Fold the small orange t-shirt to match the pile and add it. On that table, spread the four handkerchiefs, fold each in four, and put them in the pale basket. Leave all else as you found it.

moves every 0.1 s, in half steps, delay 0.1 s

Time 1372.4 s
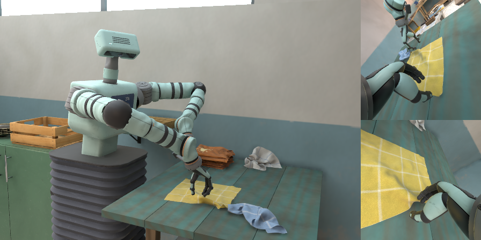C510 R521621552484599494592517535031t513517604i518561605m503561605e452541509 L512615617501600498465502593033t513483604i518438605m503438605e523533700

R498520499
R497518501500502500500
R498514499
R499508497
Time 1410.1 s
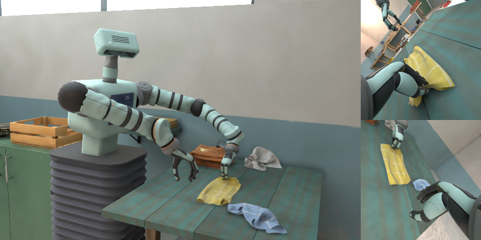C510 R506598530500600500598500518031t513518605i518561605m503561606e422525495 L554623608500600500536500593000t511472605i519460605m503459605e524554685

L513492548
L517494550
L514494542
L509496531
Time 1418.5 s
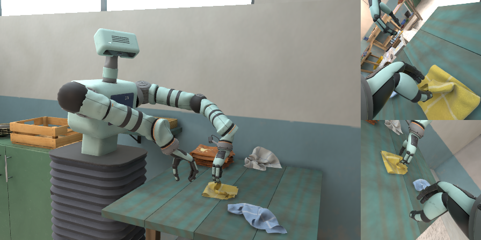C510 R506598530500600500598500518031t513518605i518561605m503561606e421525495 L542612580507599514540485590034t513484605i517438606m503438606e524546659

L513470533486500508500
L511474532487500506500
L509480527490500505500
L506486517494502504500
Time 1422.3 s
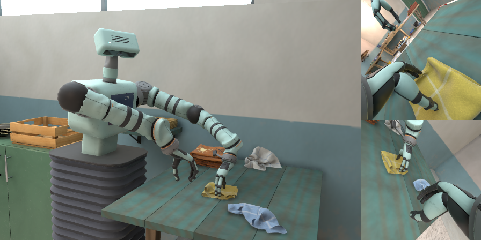C510 R506598530500600500598500518031t513518605i518561605m503561606e421525495 L545626577500600500541500591075t512505605i518417606m503417605e520559656

L497496497
L497496497
L494496498
L494498498
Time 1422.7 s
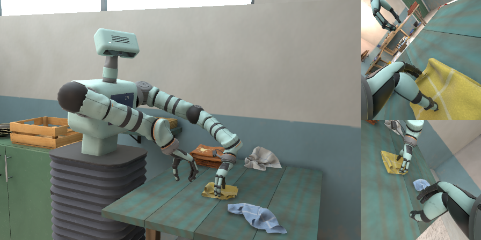C510 R506598530500600500598500518031t513518605i518561605m503561606e421525495 L544626576500600500541500591075t512505605i518417606m503417605e520559655

L496498499
L496496499
L495496496
L495496496
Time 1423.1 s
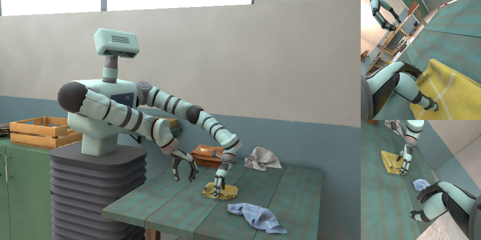C510 R506598530500600500598500518031t513518605i518561605m503561606e421525495 L544626575500600500541500591075t512505605i518417606m503417605e519560654

L494496498
L496496499
hold
hold
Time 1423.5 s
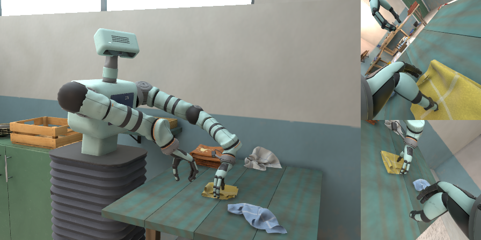C510 R506598530500600500598500518031t513518605i518561605m503561606e421525495 L543626574500600500541500591075t512505605i518417606m503417605e519560653

L497498503
hold
hold
hold
L497486501t500495500i500504500m500505500
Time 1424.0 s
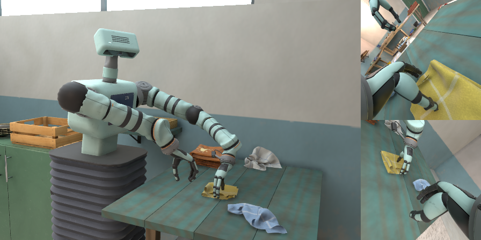C510 R506598530500600500598500518031t513518605i518561605m503561606e421525495 L543627574500600500541500591075t512505605i518417606m503417605e519560653

L497476501t500489500i500510500m500511500
L497470501t500489500i500510500m500512500
L497464503t500490500i500510500m500510500
L500462506t500497500i500503500m500505500
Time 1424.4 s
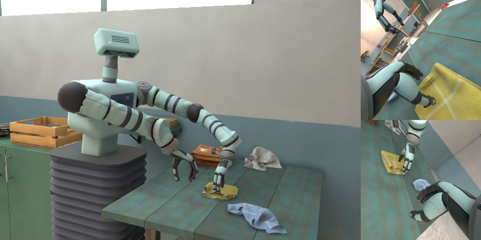C510 R506598530500600500598500518031t513518605i518561605m503561606e421525495 L543621573500600500541500591052t512493605i518429606m503429606e520556655

L501462513t500496500i500503500m500503500
L505466526t501500500i500500499m500501500e512478524
L509468538t501495499i500503499m500502499e513478533
L513470548t500501500i501500500m500501500e511482543
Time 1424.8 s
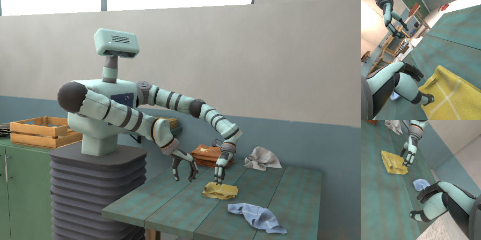C510 R506598530500600500598500518031t513518605i518561605m503561606e421525495 L545614578501600500541500591046t513490605i518432605m503432605e523551661

L516472558499500502500t500496500i500503500m500502500e510486547
L514480553t499500500i500501500m500499500
L511486539m500499500
L505490521500500500500t500501500i500499500
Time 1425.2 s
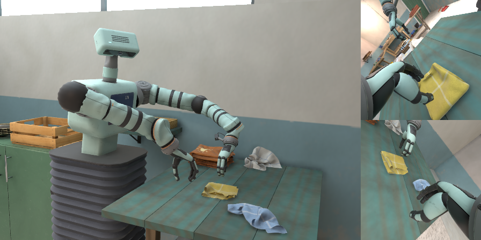C510 R506598530500600500598500518031t513518605i518561605m503561606e422525495 L548610589500600500541500591043t513489604i518433605m503432605e525549671

hold
L499498502
hold
Lt500497500i500502500m500503500
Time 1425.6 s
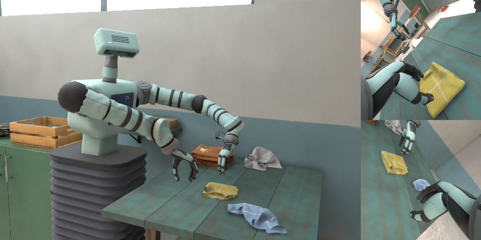C510 R506598530500600500598500518031t513518605i518561605m503561606e422525495 L548609589500600500541500591044t513489605i518433605m503432605e525548671

L495496502500494500500t500496500m500501500
L491496501500486500500t500498500m500502500
L489498502498476499500t500497500i500502500
L489498502498470499500t500500499i500501500
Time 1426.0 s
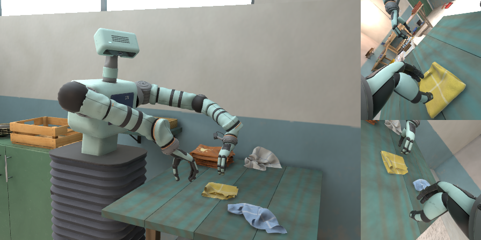C510 R506598530500600500598500518031t513518605i518561605m503561606e422525495 L547609589500600500531500595039t513486605i518435605m503434605e526547674

L489498502500468500500t500501500
L487498501500468500500t500501500
L487500501498470499500e503470508
L487500499498470499500e503466499
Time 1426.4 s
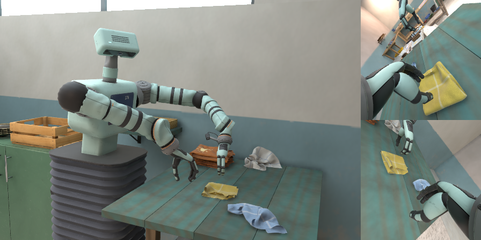C510 R506598530500600500598500518031t513518605i518561605m503561606e422525495 L545610589501600499507501600039t513486604i518435605m503435605e526541678

L489500500497468501500e501466496
L487500501497468501500
L485500501500468500500
L485500501500468500500
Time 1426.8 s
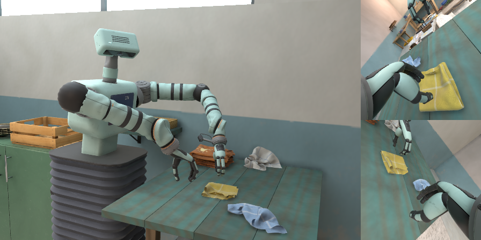C510 R506598530500600500598500518031t513518605i518561605m503561606e422525495 L542611589501600498482502598039t513486604i518435605m503435605e526532676

L487502501500470500500
L487504499498468499500
L487504499497468501500
L489502502497468501500
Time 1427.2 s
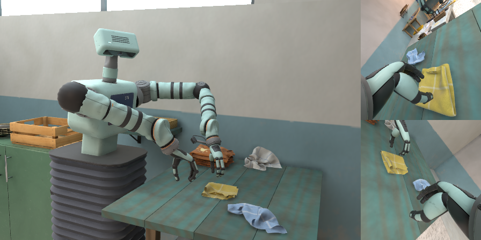C510 R506598530500600500598500518031t513518605i518561605m503561606e422525495 L540612588501600498459502591039t513486604i518435605m503435605e527533676

L489502502498468499500
L489504500498468499500
L488504498500468500500
L487506499500468500500
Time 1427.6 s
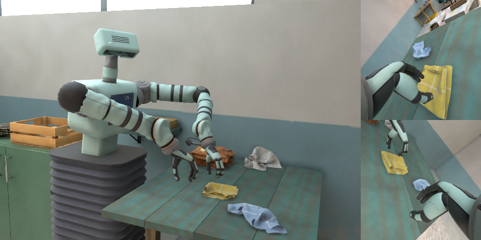C510 R506598530500600500598500518031t513518605i518561605m503561606e422525495 L538613588502600497438503578039t513486604i518435605m503435605e527539675

L487508499499468497500
L487510499499468497500e498516478
L487512499498468499500e496518471
L487514499500468500500e496520473
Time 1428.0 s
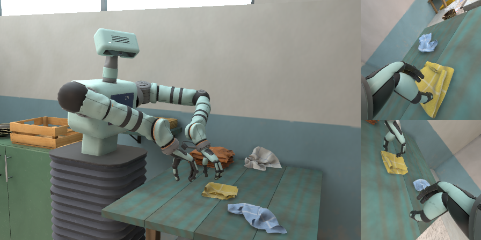C510 R506598530500600500598500518031t513518605i518561605m503561606e422525495 L535616588503600497420505560039t513486604i518435605m503435605e526543671

L487516499501468498500e495522470
L489518500501468498500e493522469
L491518501500470500500e494522472
L495518502498474499500
